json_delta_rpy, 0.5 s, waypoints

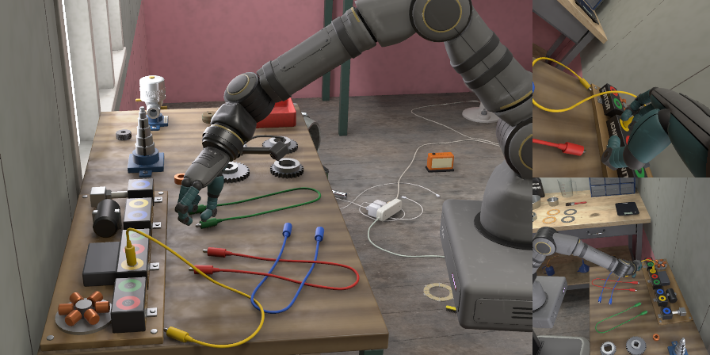R 573 158 85, 17 23 -96, 44 85 28, 16, tips 14 20 91, 14 59 92, 5 36 62. Camera 371 1163 645, 9 -90 -43, -100 -9 0

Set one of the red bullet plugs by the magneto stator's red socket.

{"arm": {"position": {"x": -17.1, "y": 4.3, "z": -12.7}, "rotation": {"roll": -19.4, "pitch": -8.8, "yaw": 18.8}, "grip": 0.20, "thumb": {"thumb_x": -0.1, "thumb_y": -0.1, "thumb_z": 0.2}, "index": {"index_x": -0.9, "index_y": 0.1, "index_z": 0.0}, "middle": {"middle_x": 0.0, "middle_y": -0.2, "middle_z": -0.6}}}
